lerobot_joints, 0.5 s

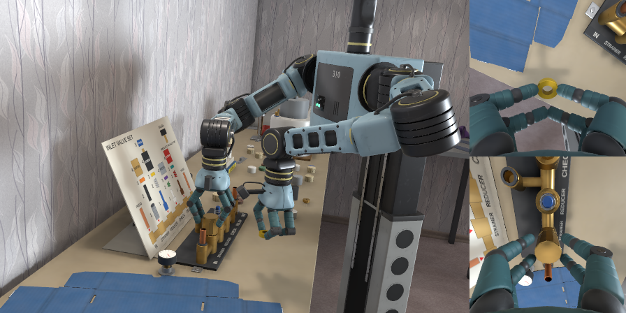R joints 57 4 -75 79 -125 95 98, 437 46 900, 0 -1 -100, -88 48 0, 38, tips 18 -27 131, 19 28 131, -19 28 131, -19 -27 131. L joints 85 68 -109 132 -109 73 -22, 338 227 921, 1 0 -100, 2 -100 0, 21, tips 19 18 109, 19 -19 109, -19 -7 109, -19 7 109. Torso joints 770. Base. Camera 696 1096 1348, -27 -93 -25, -96 27 7
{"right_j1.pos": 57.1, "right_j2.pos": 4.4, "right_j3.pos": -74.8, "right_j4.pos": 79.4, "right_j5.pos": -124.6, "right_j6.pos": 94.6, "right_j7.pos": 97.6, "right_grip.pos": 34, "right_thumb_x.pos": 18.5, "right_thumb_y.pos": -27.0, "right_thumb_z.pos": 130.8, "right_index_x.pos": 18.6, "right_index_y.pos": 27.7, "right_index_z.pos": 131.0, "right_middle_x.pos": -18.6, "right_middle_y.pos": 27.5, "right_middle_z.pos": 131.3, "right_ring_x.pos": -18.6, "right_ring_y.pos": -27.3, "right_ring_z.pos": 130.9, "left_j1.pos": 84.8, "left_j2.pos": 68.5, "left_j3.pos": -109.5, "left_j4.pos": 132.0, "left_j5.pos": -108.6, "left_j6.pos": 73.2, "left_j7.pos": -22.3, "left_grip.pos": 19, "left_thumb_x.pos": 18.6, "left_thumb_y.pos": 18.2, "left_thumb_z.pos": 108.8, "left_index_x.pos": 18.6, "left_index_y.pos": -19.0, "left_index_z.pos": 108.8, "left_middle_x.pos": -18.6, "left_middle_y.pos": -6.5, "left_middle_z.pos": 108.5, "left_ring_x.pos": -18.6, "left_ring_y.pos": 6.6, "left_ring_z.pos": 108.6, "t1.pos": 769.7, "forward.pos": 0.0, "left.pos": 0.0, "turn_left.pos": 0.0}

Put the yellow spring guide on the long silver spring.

{"right_j1.pos": 64.3, "right_j2.pos": 5.6, "right_j3.pos": -83.6, "right_j4.pos": 79.2, "right_j5.pos": -115.7, "right_j6.pos": 89.1, "right_j7.pos": 28.1, "right_grip.pos": 34, "right_thumb_x.pos": 18.9, "right_thumb_y.pos": -26.7, "right_thumb_z.pos": 130.1, "right_index_x.pos": 18.6, "right_index_y.pos": 27.9, "right_index_z.pos": 131.2, "right_middle_x.pos": -18.6, "right_middle_y.pos": 27.9, "right_middle_z.pos": 131.2, "right_ring_x.pos": -18.6, "right_ring_y.pos": -27.6, "right_ring_z.pos": 130.5, "left_j1.pos": 84.8, "left_j2.pos": 68.5, "left_j3.pos": -109.5, "left_j4.pos": 132.0, "left_j5.pos": -108.5, "left_j6.pos": 73.2, "left_j7.pos": -22.3, "left_grip.pos": 6, "left_thumb_x.pos": 18.6, "left_thumb_y.pos": 16.7, "left_thumb_z.pos": 108.1, "left_index_x.pos": 18.6, "left_index_y.pos": -15.6, "left_index_z.pos": 107.1, "left_middle_x.pos": -18.6, "left_middle_y.pos": -4.8, "left_middle_z.pos": 107.3, "left_ring_x.pos": -18.6, "left_ring_y.pos": 4.8, "left_ring_z.pos": 107.3, "t1.pos": 769.4, "forward.pos": 0.0, "left.pos": 0.0, "turn_left.pos": 0.0}
